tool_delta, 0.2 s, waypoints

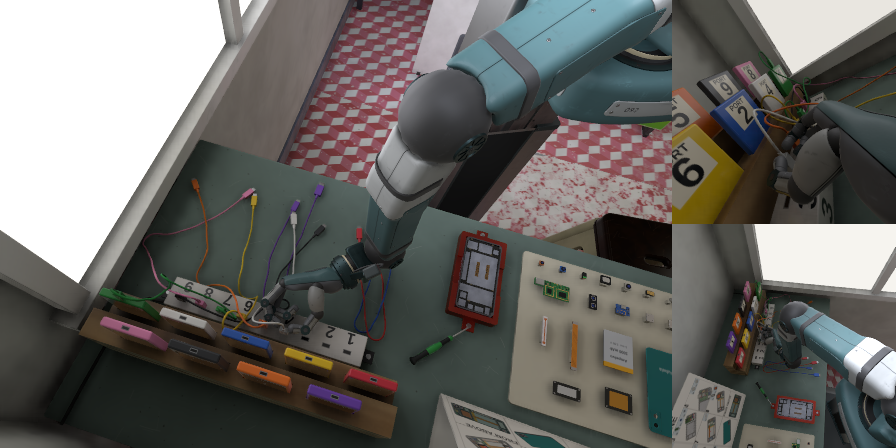R -38 740 160, -36 23 -91, -93 -1 37, 5, tips 17 33 106, 18 61 108, 7 44 74. Base. Camera 1599, 7 89 45, 100 -7 0

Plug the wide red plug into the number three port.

R499500473497496500499t500500500i501501500m500500499 B500500500
